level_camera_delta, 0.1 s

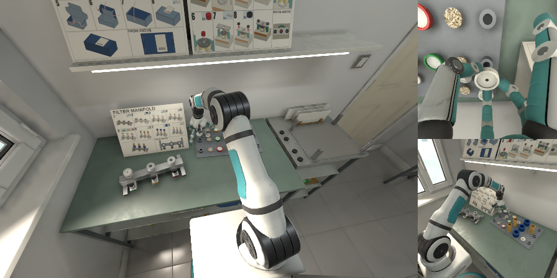R -62 728 680, 0 100 0, -69 0 72, 37, tips 0 -27 147, 99 -32 140, 15 21 147, -16 22 147, -99 -32 140. Base. Camera 817, 0 75 66, 100 0 0

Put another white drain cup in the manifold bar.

R490466490500498500485t500506497i496502503m497495498r503497498l504501502
